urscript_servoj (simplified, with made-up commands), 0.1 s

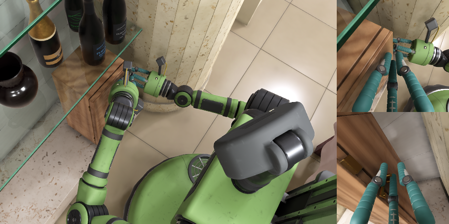R joints -13 30 -12 105 62 9 143, 528 -242 295, 98 20 4, 20 -98 1, 22. L joints 49 8 -61 106 -141 65 42, 468 -177 389, 37 -71 -60, -66 -65 37, 12. Torso joints 274. Camera 178 290 1386, 11 -41 -91, -84 -53 13
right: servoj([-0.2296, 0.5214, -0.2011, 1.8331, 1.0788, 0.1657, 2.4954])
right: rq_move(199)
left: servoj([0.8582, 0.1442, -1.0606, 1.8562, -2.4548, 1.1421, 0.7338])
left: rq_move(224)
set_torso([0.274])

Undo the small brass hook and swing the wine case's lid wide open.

right: servoj([-0.2854, 0.4486, -0.1003, 1.9266, 1.0926, 0.0525, 2.4366])
right: rq_move(219)
left: servoj([0.8564, 0.1451, -1.0610, 1.8565, -2.4590, 1.1396, 0.7341])
